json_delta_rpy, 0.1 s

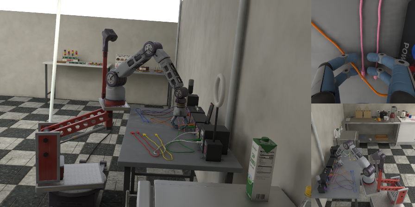R 663 -486 804, 2 -4 -100, 95 -32 3, 17, tips 18 -16 131, 18 16 131, -18 16 131, -18 -17 131. Base. Camera -95 -2401 1420, 28 94 -21, 96 -27 7

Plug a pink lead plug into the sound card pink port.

{"arm": {"position": {"x": 0.1, "y": 0.4, "z": -0.6}}}
